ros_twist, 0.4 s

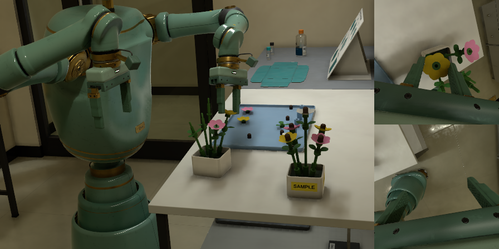R 361 -441 1083, 0 0 -100, 0 -100 0, 110. L 499 -57 981, 10 -37 -92, -49 -83 28, 44. Base. Camera 1047 -1427 1457, -42 84 -33, 90 42 -8

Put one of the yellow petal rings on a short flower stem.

right_twist: {linear: {x: 0.000, y: 0.000, z: 0.000}, angular: {x: 0.00, y: 0.00, z: 0.00}}
right_gripper: {position: 0.110}
left_twist: {linear: {x: -0.005, y: -0.006, z: -0.022}, angular: {x: 0.00, y: 0.00, z: 0.00}}
left_gripper: {position: 0.034}
cmd_vel: {linear: {x: 0.000, y: 0.000}, angular: {z: 0.000}}
